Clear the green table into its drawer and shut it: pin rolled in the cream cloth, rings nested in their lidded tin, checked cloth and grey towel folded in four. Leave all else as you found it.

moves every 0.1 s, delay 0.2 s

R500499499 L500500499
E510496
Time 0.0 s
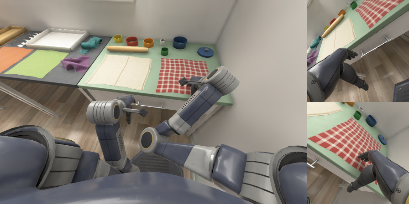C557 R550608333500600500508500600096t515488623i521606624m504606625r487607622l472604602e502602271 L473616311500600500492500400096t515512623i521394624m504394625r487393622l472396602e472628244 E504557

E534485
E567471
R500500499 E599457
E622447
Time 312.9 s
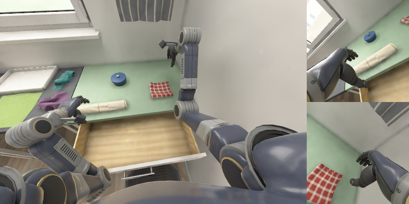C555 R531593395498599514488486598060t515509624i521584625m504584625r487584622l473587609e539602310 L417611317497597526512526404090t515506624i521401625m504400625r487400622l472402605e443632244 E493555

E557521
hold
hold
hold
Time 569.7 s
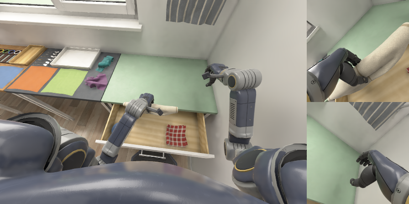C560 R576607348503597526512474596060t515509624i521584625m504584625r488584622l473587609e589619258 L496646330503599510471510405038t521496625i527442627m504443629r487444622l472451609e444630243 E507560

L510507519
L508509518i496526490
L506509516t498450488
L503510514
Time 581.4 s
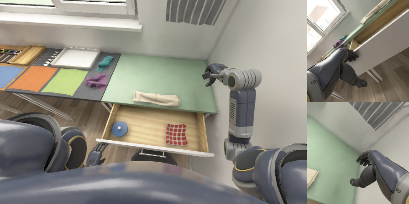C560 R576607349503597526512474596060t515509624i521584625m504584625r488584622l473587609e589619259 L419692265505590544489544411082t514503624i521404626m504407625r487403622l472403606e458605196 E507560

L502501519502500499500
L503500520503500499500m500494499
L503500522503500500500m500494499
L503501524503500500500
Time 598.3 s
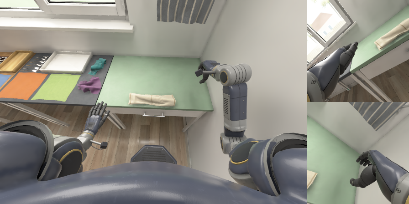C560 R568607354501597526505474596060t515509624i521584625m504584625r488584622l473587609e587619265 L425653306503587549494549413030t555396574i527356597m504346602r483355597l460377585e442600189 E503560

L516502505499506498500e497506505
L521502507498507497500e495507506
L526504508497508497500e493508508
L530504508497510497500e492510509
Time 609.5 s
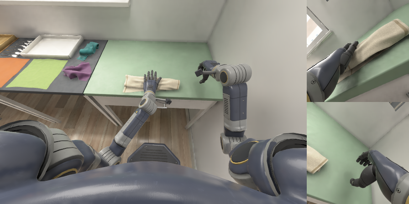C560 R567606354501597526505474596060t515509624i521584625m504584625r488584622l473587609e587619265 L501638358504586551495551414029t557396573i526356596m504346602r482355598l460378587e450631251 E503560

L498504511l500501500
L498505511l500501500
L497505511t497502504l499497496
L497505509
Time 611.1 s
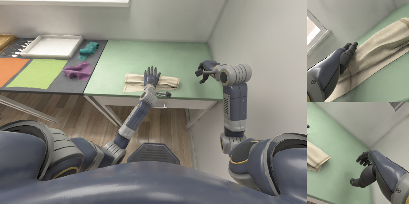C560 R568606354501597526505474596060t515509624i521584625m504584625r488584622l473587609e587619265 L501637366503586551496551414029t553396575i526356596m504346602r482355598l460379588e454630256 E503560

L499503511t503501501
L499503511
L498503511t502501501l500498497
L498502510
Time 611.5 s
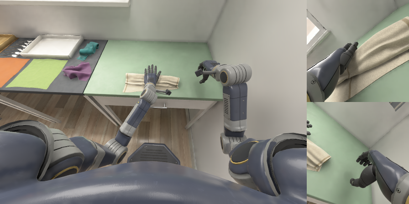C560 R567606354501597526505474596060t515509624i521584625m504584625r488584622l473587609e587619265 L501637371503586550496551414030t556396574i526356596m504346602r482355598l460379588e456630260 E503560

L499502510t502501500
L499503511
L498503511
L499503511t498500500
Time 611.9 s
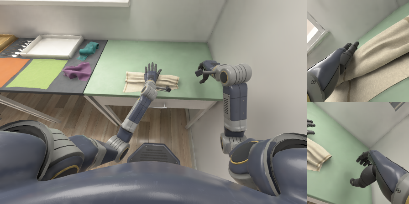C560 R567606354501597526505474596060t515509624i521584625m504584625r488584622l473587609e587619265 L502637375503586550496550414031t558397575i526356596m504346602r482355598l461380588e458629263 E503560

L500503511
L500503511
L500503510t500500501
L500503510t498500500
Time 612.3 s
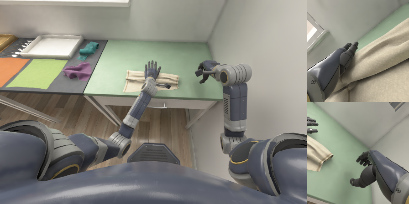C560 R568606354501597526505474596060t515509624i521584625m504584625r488584622l473587609e587619265 L502637380503586550496550414030t555396574i526356596m504346602r482355598l461380588e460628266 E503560

L499503510t500500501
L498502508t500499500
hold
hold
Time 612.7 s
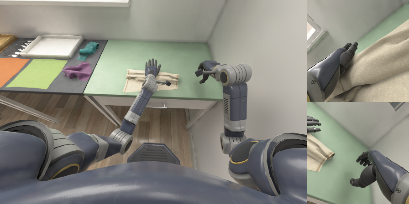C560 R567606353501597526505474596060t515509624i521584625m504584625r488584622l473587609e587619265 L502637385503587550496550414030t554396575i526356596m504346602r482355598l461380588e462627270 E503560

Lt501500500
hold
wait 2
L499494499t498499500
L498489499
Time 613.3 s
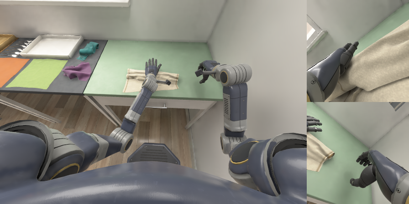C560 R567606353501597526505474596060t515509624i521584625m504584625r488584622l473587609e587619265 L502637386503587550495550414030t557397574i526356596m504346602r482355598l461379588e462626271 E503560

L499485497501501500500
L499486493t501500500
L499489484
L498493474
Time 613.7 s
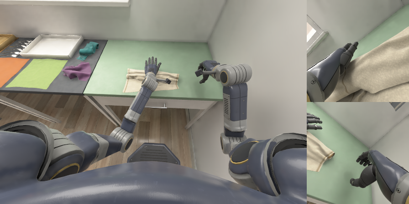C560 R567606353501597526505474596060t515509624i521584625m504584625r488584622l473587609e587619264 L502632385503586550495550414029t556396574i526356596m504346602r482355598l461379588e462626271 E503560

L497496464t499500500
L496498459t498499500
L496500458
L496501461t499500500
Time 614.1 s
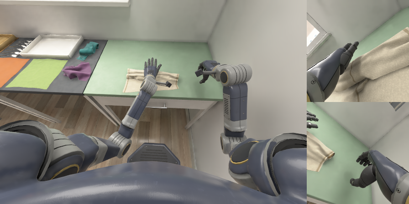C560 R567606353501597526505474596060t515509624i521584625m504584625r488584622l473587609e587619264 L501630375503586550495551414030t558397574i526356596m504346602r482355598l461379588e459628264 E503560

L498500475
hold
hold
hold
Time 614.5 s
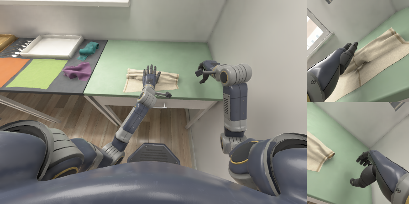C560 R568606353501597526505474596060t515509624i521584625m504584625r488584622l473587609e587619265 L500630360503586551495551414030t555396574i526356596m504346602r482355598l461379588e452631254 E503560

L500505503t500499500
L501511506500500499500
L501513508
L501511508l500501501
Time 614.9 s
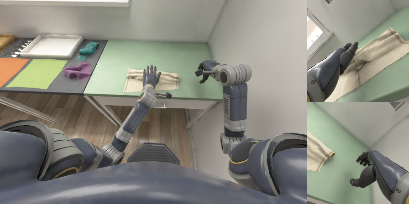C560 R567606353501597526505474596060t515509624i521584625m504584625r488584622l473587609e587619265 L500632361503586550495550414030t556396574i526356596m504346602r482355598l461379588e453631254 E503560

L500506504499500500500l499498497
hold
L499500499
hold
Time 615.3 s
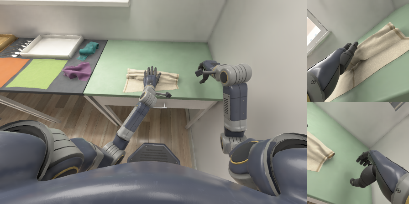C560 R567606353501597526505474596060t515509624i521584625m504584625r488584622l473587609e587619264 L501636363503587549495549413029t556396574i526356596m504346602r482355598l461380589e453630255 E503560

hold
L500500499
L500502499
L500503499
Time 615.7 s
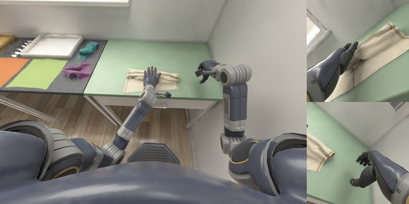C560 R567606353501597526505474596060t515509624i521584625m504584625r488584622l473587609e587619264 L501636363503587549495549413029t556396574i526356596m504346602r482355598l460379588e453631255 E503560

L499503499
L499503499
L499503500
L499503500l500498497
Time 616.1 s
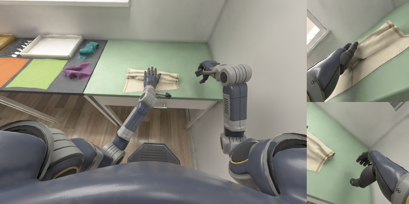C560 R567606353501597526505474596060t515509624i521584625m504584625r488584622l473587609e587619265 L501637363503587549495550413029t556396574i526356596m504346602r482355598l460379588e453631255 E503560

L499503499l500498497
L499504499l500501500
L500505499l500500499
L500505499l500500499
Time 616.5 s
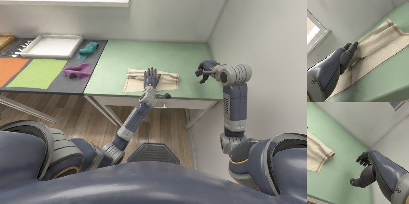C560 R567606353501597526505474596060t515509624i521584625m504584625r488584622l473587609e587619265 L501638364503587550495550414029t556396574i526356596m504346602r482355598l461378587e453631255 E503560

L500506499l500500498
L499507499l500500498
L499507499l499500497
L500499500499500499500
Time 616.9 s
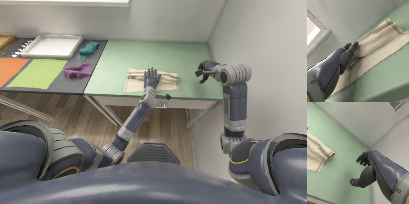C560 R568606354501597526505474596060t515509624i521584625m504584625r488584622l473587609e587619265 L501639364503586551495551414029t556396574i526356596m504346602r482355597l460376585e452631254 E503560

Ll499499495
Li500500501r501502501l500499498
L499499499l500500502
L499499498500500500500
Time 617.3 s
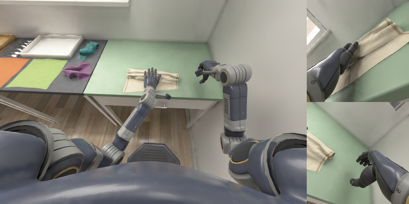C560 R567607353501597526505474596060t515509624i521584625m504584625r488584622l473587609e587619264 L501639364503586551495551414029t556396574i526356596m504346602r482355597l459376581e453631254 E503560

Lr500499500
Li500501501r500500501l501501502
L499500500r499500500
L499500504499500500500
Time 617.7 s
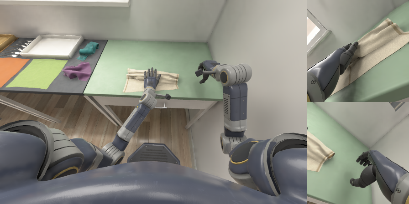C560 R568606353501597526505474596060t515509624i521584625m504584625r488584622l473587609e587619265 L501639364503586550495551414030t556396574i526356596m504346602r483355597l460376584e452631254 E503560

L500501508i501501500l500501501
L500502511r500499500l500502502
L500503511
L500502511i500499500l500503504
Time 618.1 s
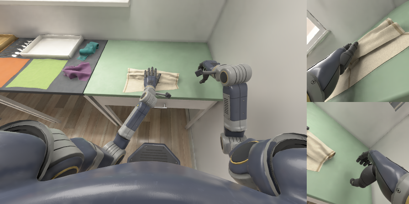C560 R567606353501597526505474596060t515509624i521584625m504584625r488584622l473587609e587619265 L501639367503587550495550414029t556396574i527357597m504346602r482355597l460375583e454630257 E503560

L499502511
L499503511l500503504
L499503511t499501502l499503504
L499503511t499501503i500499499
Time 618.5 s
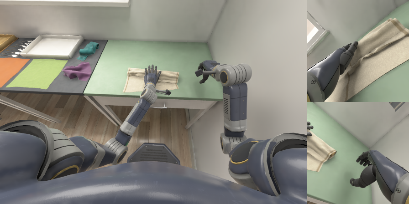C560 R567606354501597526505474596060t515509624i521584625m504584625r488584622l473587609e587619265 L502639371503586551495551414029t556395573i527356597m504346602r482355597l461376584e456630259 E503560

L498503511l499503503
L498504511t499501504i500499498l500502502
L498504511l500501501
L498504511t497501504l500500499
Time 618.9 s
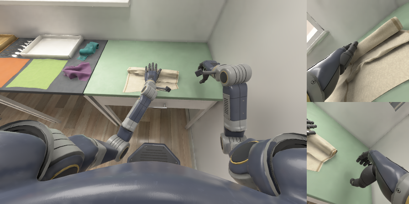C560 R567606354501597526505474596060t515509624i521584625m504584625r488584622l473587609e587619265 L502638377503586551495551414030t557396573i527356596m504346602r482355597l460379587e458629264 E503560

L498504510t493500504i500499498l500499498
L498503510t494500504i500499498l500498498
L497504511t497502504i500498497
L497504512t502503503i500498497
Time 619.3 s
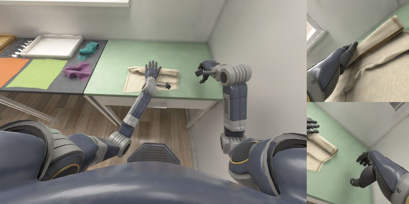C560 R567606354501597526505474596060t515509624i521584625m504584625r488584622l473587609e587619265 L503638382504586551495551414028t553395574i527358599m504346602r482355597l460378586e460628268 E503560

L498505511
L498505507t502502502l500500499
Ll500499499
Lt502502502l500500499
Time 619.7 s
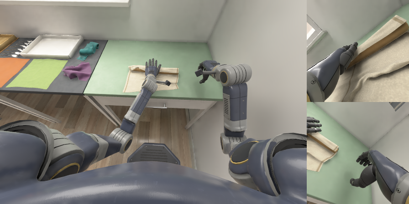C560 R567606354501597526505474596060t515509624i521584625m504584625r488584622l473587609e587619265 L503637386504586550495551414028t554396575i527359600m504346602r482355597l460377586e462627271 E503560

hold
hold
hold
hold
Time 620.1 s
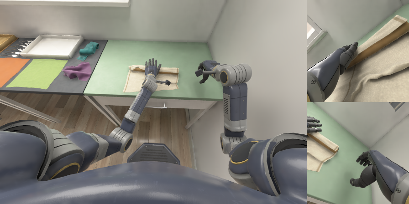C560 R567606354501597526505474596060t515509624i521584625m504584625r488584622l473587609e587619265 L503637386504586550496551414029t556396574i527359600m504346602r482355597l460377585e462626271 E503560

hold
Lt500501502
hold
hold
hold
hold
Lt500501502
hold
hold
Lt499501502
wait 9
Lt499501502
Lt498501502
hold
Lt498501502
Lt498500502
Lt497500502
hold
hold
hold
hold
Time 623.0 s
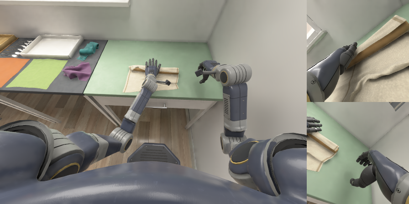C560 R567606354501597526505474596060t515509624i521584625m504584625r488584622l473587609e587619265 L503638386504586550495550414027t552395574i527359600m504346602r482355597l460377585e462626271 E503560

hold
hold
Lt499501503
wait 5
Lt499501502
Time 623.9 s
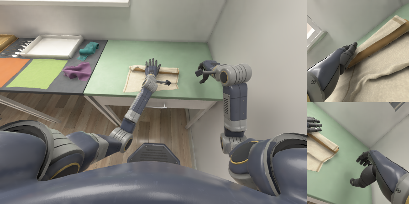C560 R567606354501597526505474596060t515509624i521584625m504584625r488584622l473587609e587619265 L503638386504586550495551414027t552395575i527359600m504346602r482355597l460377585e462626271 E503560

hold
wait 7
L498505503
L498504508
L498503510
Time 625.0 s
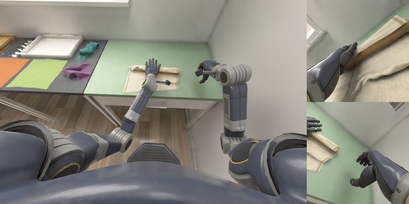C560 R567606354501597526505474596060t515509624i521584625m504584625r488584622l473587609e587619265 L503638387504586550495551414027t552395574i527359600m504346602r482355597l460377585e462626272 E503560

L498503511
L498503511
L498503510
L498503510t499500501
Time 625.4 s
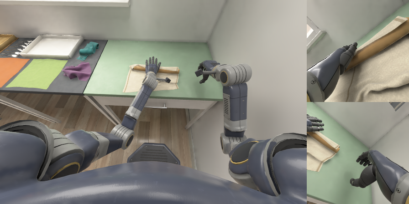C560 R567606353501597526505474596060t515509624i521584625m504584625r488584622l473587609e587619265 L503637392503587550495550414028t552396575i527359600m504346602r482355597l460377585e463624275 E503560

L498503511
L499503511t499500500
L499502511
L499502511500500500500
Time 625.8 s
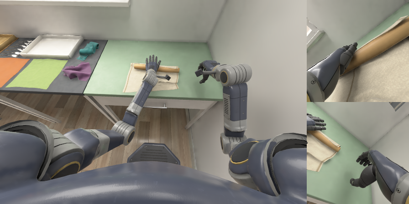C560 R567606353501597526505474596060t515509624i521584625m504584625r488584622l473587609e587619265 L503637396503587550495550413028t552395575i527359600m504346602r482355597l460377585e465622279 E503560

L499503511t498499500
L499503510
L499503510t498499499
L498502511t501500499
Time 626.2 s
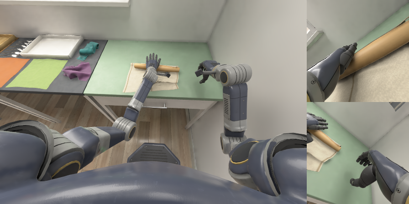C560 R567606353501597526505474596060t515509624i521584625m504584625r488584622l473587609e587619265 L503637401503587550495550413027t551395575i527359600m504346602r482355597l460377585e466620283 E503560

L498502511
L499502511t501500500
L499502510t499500500
L498502507t499500500
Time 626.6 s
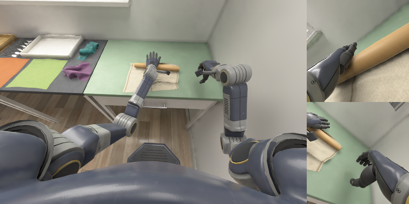C560 R567606353501597526505474596060t515509624i521584625m504584625r488584622l473587609e587619264 L504637406503587549495550413027t551395574i527359600m504346602r482355597l460377585e467618286 E503560

L498502502t500501500
Lt502501500
Lt501500500
hold
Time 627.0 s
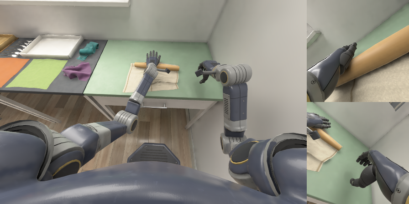C560 R567606353501597526505474596060t515509624i521584625m504584625r488584622l473587609e587619264 L504637408503587549495549413027t550395574i527359600m504346602r482355597l460377585e468616289 E503560

hold
L499495499
L498491499
L499487499t501500500
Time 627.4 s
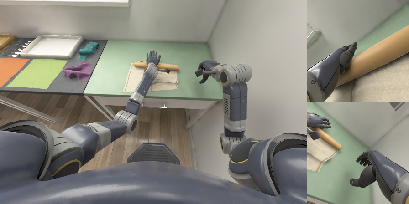C560 R567606353501597526505474596060t515509624i521584625m504584625r488584622l473587609e587619264 L504637408503587549495549413027t552395574i527359600m504346602r482355597l460377585e468616289 E503560

L498486497501500500500t503501500
L495484491t504501500
L491485483
L485483474
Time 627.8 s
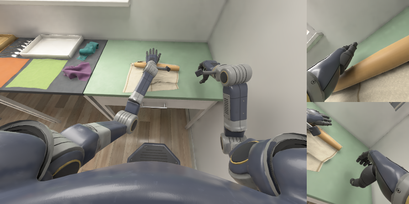C560 R567606353501597526505474596060t515509624i521584625m504584625r488584622l473587609e587619264 L503632407503587550495550413028t553395574i527359600m504346602r482355597l460377585e468616289 E503560

L480482466
L478482462t501500500
L477483460
L476483460500500501500
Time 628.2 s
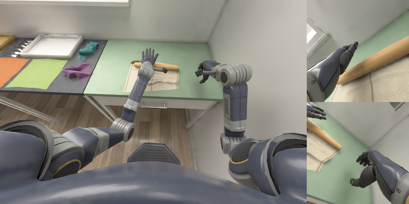C560 R567606353501597526505474596060t515509624i521584625m504584625r488584622l473587609e587619264 L495624393503586550495550414029t556396574i527358600m504346602r482355597l460377585e463623278 E503560

L478484463
L486489476t498500500
hold
Lt499500500
